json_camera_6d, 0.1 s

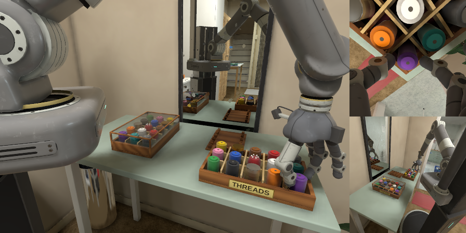R 317 148 494, 4 94 34, 94 -16 32, 40, tips 0 -33 175, 30 97 176, 0 30 178, -30 96 175. Base. Camera 375, -1 -95 -32
{"arm": {"position": [0.317, 0.148, 0.494], "rotation": [-0.351, -0.305, 0.886, 0.935, -0.159, 0.316], "gripper": 0.040, "thumb": [0.000, -0.033, 0.175], "index": [0.030, 0.097, 0.176], "middle": [0.000, 0.030, 0.178], "ring": [-0.030, 0.096, 0.175]}, "base": [0.000, 0.000, 0.000]}

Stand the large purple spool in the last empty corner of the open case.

{"arm": {"position": [0.317, 0.142, 0.492], "rotation": [-0.351, -0.305, 0.886, 0.935, -0.159, 0.316], "gripper": 0.045, "thumb": [0.000, -0.035, 0.175], "index": [0.030, 0.120, 0.162], "middle": [0.000, 0.033, 0.178], "ring": [-0.030, 0.117, 0.163]}, "base": [0.000, 0.000, 0.000]}
